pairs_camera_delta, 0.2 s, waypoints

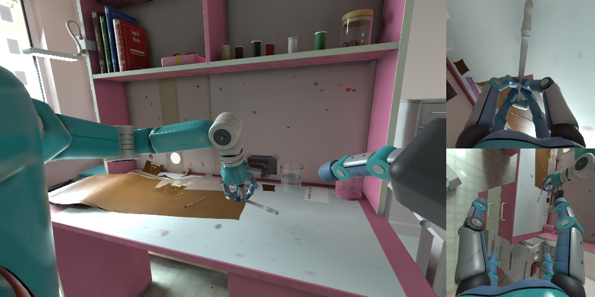R 132 69 144, -7 48 88, 78 -52 35, 126, tips 0 -73 123, 72 0 123, 0 72 123, -72 0 123. L 54 138 604, 22 85 49, 21 44 -87, 11, tips 0 10 121, 12 0 122, 0 -15 122, -9 0 122. Camera 345, -4 -97 -22

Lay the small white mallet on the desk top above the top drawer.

R: position x=+0 y=+0 z=+0 | L: position x=+16 y=+12 z=-47 rotation rx=-0.1 ry=-2.0 rz=-0.4 grip=-11 thumb thumb_x=+0 thumb_y=-5 thumb_z=-3 index index_x=-11 index_y=+0 index_z=-6 middle middle_x=+0 middle_y=+11 middle_z=-6 ring ring_x=+12 ring_y=+0 ring_z=-7
